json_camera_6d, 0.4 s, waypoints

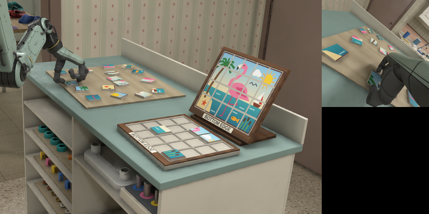R -361 -95 1896, -6 94 35, 88 -11 46, 29, tips 22 23 129, 22 90 131, 8 53 89, -14 48 79. Base. Camera 611, 7 -94 -35
{"arm": {"position": [-0.361, -0.095, 1.896], "rotation": [-0.468, -0.335, 0.817, 0.881, -0.111, 0.459], "gripper": 0.029, "thumb": [0.022, 0.023, 0.129], "index": [0.022, 0.090, 0.131], "middle": [0.008, 0.053, 0.089], "ring": [-0.014, 0.048, 0.079]}, "base": [0.000, 0.000, 0.000]}

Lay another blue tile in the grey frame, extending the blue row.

{"arm": {"position": [-0.361, -0.091, 1.897], "rotation": [-0.463, -0.337, 0.820, 0.884, -0.110, 0.454], "gripper": 0.026, "thumb": [0.022, 0.026, 0.129], "index": [0.022, 0.086, 0.131], "middle": [0.008, 0.053, 0.090], "ring": [-0.014, 0.048, 0.080]}, "base": [0.000, 0.000, 0.000]}
